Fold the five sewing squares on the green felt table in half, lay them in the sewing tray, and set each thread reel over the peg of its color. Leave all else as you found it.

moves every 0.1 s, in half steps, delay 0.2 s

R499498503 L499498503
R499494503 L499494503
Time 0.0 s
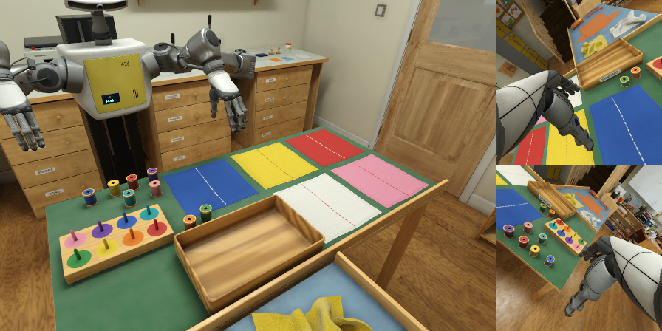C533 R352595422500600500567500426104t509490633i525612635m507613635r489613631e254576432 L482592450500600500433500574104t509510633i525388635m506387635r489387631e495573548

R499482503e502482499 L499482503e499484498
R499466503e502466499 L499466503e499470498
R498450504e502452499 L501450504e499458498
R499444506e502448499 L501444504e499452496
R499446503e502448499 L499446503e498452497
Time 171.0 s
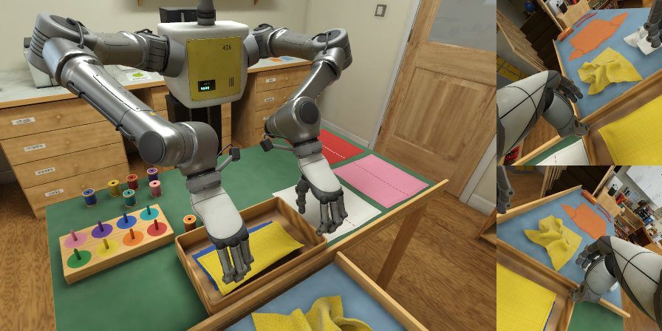C533 R494613337501600500553500415056t513515634i525587636m506587635r489587631e408530397 L539612366500600501447499585055t513485634i525413635m506413635r489413631e561540468

R516496557498518501500 L524498522497520499500
R521496568501524502500 L534498526497524499500
R522498577501526502500 L538498528500526500500
R523498578501528502500 L539498529501528502500
R523498578501528502500 L537498531500528500500e539498529
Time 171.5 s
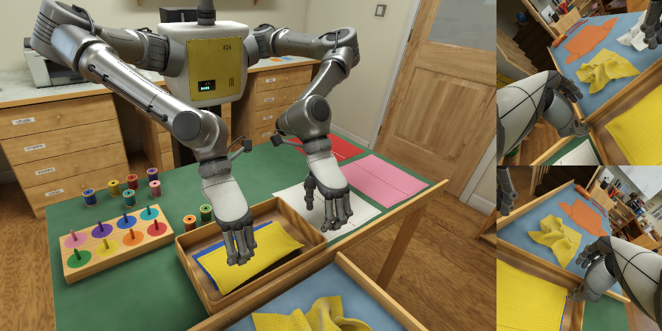C533 R497612348501600500540500409056t513515634i525587636m506587635r489587631e412523398 L544612369500600500460500592055t513485634i525413635m506413635r489413631e570540474

R524498580499528503500 L537498531500528500500e537492533
R524498580499528503500 L534498530500528500500
R526498579501528502500 L533498528499526503500
R529498579501528502500e572490510 L533498528499526503500
R529500579501528502500 L532498529500526500500
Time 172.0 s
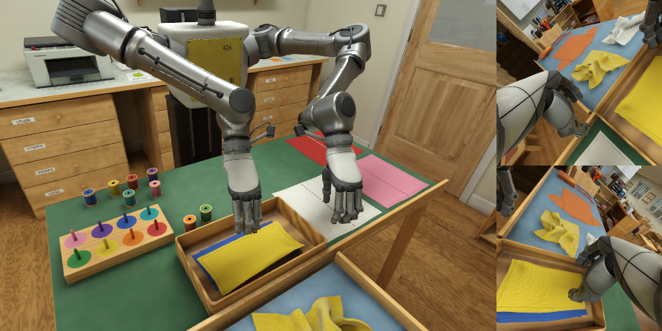C533 R504612370501600500514499401056t513515634i525587636m506587635r489587631e426517400 L555613377501600500487500599055t513485634i525413635m506413635r489413631e583538485

R531500578501528502500 L529498529500528500500
R531500578501526502500 L526500528500528500500
R532500577501526502500 L527500526500526500500
R534502573501528502500 L527502526501526502500
R536508572501528502500 L524506525501528502500
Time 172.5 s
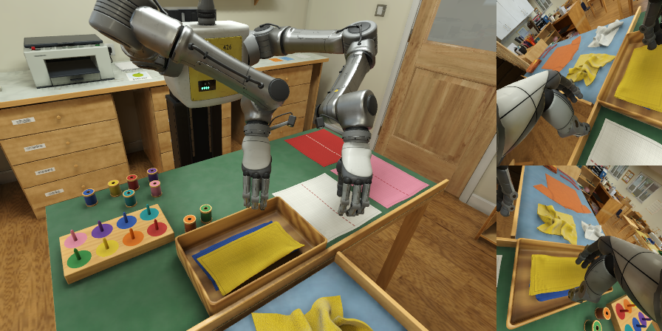C533 R512612390501600500489500401056t513515634i525587636m506587635r489587631e444515404 L563613384500600499512501599055t513485634i525413635m506413635r489413631e590537492

R538512571501528502500 L524510522500528500500
R539514570500528500500 L523514521500528500500
R540516567500528500500 L522516519502528499500
R542518566500528500500 L521516520502528499500
R543518565500528500500 L519514518500528500500
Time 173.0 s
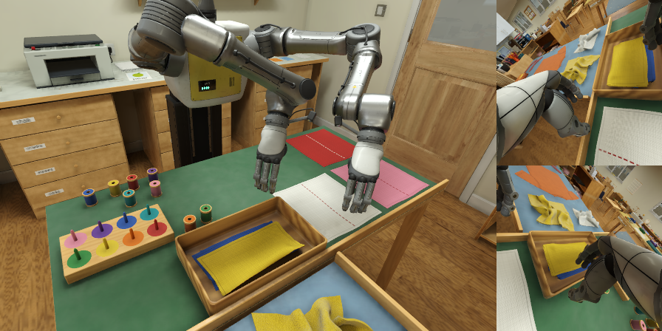C533 R521615406500600500466500406056t513515634i525587636m506587635r489587631e460519409 L569615389499600499534501594055t513485634i525413635m506413635r489413631e593540496

R545516564502528499500e570530540 L519516521500528500500
R544516562502526499500e569534543 L517516522500528500500
R544516562500526500500 L514516522502528499500
R545518561500528500500 L513516520502528499500
R546518558502528499500 L513516520500528500500
